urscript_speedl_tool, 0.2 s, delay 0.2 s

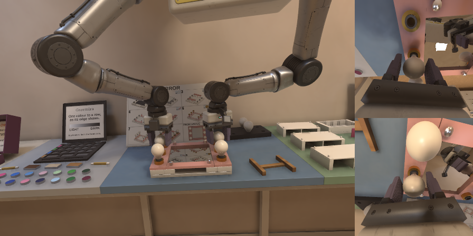R 129 271 742, 1 100 1, -96 1 -29, 54. L -86 271 755, 0 100 0, 95 0 -30, 54. Base. Camera 361, -2 24 97, 100 8 0

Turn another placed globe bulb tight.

speedl(in_tool([0.000, -0.002, 0.002, 0.00, 0.03, -1.07]), a=5) # right
rq_move(122) # right
speedl(in_tool([-0.002, -0.003, -0.001, -0.01, -0.02, -1.06]), a=5) # left
rq_move(125) # left
set_base([0.000, 0.000, 0.00])
